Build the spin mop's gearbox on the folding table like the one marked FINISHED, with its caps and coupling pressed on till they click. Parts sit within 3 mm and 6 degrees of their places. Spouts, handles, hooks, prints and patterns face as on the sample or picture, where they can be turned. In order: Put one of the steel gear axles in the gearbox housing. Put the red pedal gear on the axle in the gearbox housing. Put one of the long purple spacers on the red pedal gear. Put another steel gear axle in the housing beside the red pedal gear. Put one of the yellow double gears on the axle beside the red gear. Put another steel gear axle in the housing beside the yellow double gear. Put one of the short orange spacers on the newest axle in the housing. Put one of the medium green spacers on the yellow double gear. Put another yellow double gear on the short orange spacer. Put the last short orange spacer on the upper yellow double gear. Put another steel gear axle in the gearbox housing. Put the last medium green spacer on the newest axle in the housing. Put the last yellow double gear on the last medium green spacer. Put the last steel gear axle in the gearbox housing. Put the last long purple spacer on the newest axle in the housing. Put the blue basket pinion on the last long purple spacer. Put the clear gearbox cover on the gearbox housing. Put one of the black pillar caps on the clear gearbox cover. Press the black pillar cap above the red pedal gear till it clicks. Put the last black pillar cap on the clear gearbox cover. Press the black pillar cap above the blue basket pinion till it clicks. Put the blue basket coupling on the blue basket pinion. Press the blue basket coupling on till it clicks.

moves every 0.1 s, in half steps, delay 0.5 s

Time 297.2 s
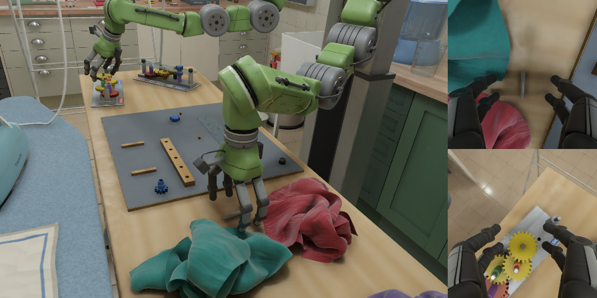C529 R394595552458588522546500589070t518457647i518543647m482543647r482457647e496546557 L512606382500600500448500585083t518553647i518454646m482455646r482546646e561561441

Lt500489489i500512499m500511499r500489499
Lt500490493i500505500m500506500r500494500
Lt500492497i500505500m500505500r500495500
Lt500493499i500504500m500503500r500496500
Lt500494500
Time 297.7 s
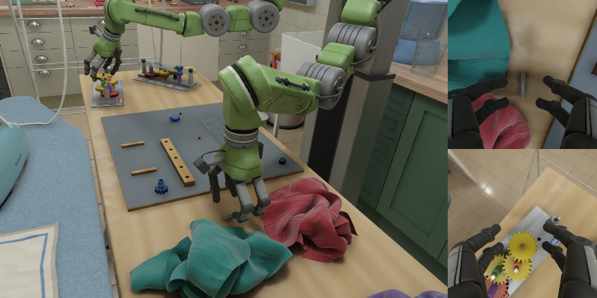C529 R394595552458588522546500589070t518457647i518543647m482543647r482457647e496546557 L513606382500600500448500585050t518538640i518472631m482474631r482528631e561561441

Lt500495500i500502500
Lt500495500
Lt500498500
L502502502t500498498i500504498m500504498r500496498
L502506502t500497500i500500499m500500499r500499500
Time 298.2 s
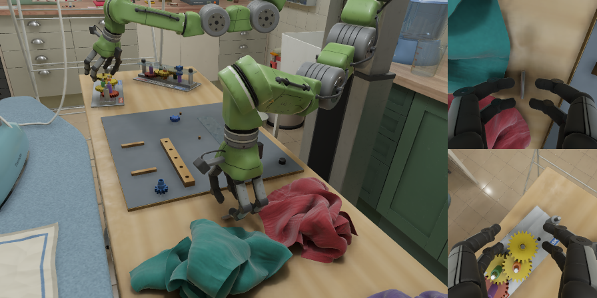C529 R394595552458588522546500589070t518457647i518543647m482543647r482457647e496546557 L513606382500600500448500585026t518524631i518482631m482483631r482518631e561561441

L502510500t500498499i500502499m500502499r500498499
Re496500499 L502510500500502500500t500499501i500498501m500498501r500502501e500496502
L502512500e500498502
L502518502e500504502
L502520502e500508502
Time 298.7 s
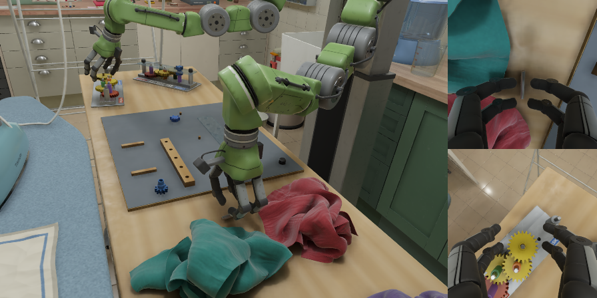C529 R394595552458588522546500589070t518457647i518543647m482543647r482457647e496546557 L512607382500600500448500585017t518518630i518485630m482485630r482515630e561561441

L502514502e500504502
L502508502
hold
hold
Lt500496500i500503500m500503500r500497500
